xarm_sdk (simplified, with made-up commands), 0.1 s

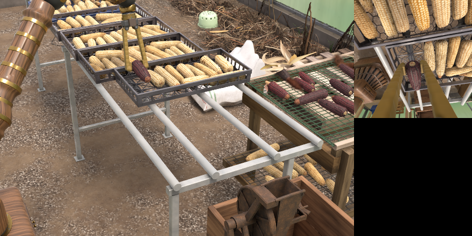R 838 562 933, -1 -33 -94, 100 -3 0, 55. Camera 63 -1459 1923, 38 77 -51, 90 -44 0
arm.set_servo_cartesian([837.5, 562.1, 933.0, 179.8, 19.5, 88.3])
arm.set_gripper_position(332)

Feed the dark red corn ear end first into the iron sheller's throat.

arm.set_servo_cartesian([839.7, 548.2, 984.2, 179.9, 19.8, 88.1])
arm.set_gripper_position(277)
